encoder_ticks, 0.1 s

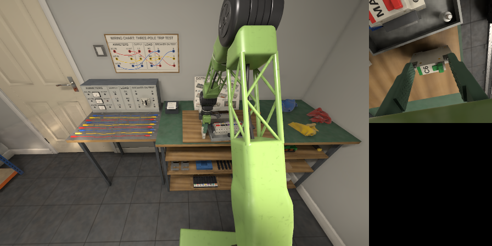R joints -8 34 116 0 30 94, 750 100 72, 0 0 -100, -100 -7 0, 59. Torso joints 581. Base. Head 3 38. Camera 26 200 694, 78 4 -62, 6 -100 0
1954,2435,3363,2049,2394,3117,59,581,0,0,2048,2085,2485

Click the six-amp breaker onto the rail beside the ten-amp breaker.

1954,2443,3366,2049,2384,3117,59,581,0,0,2048,2084,2485
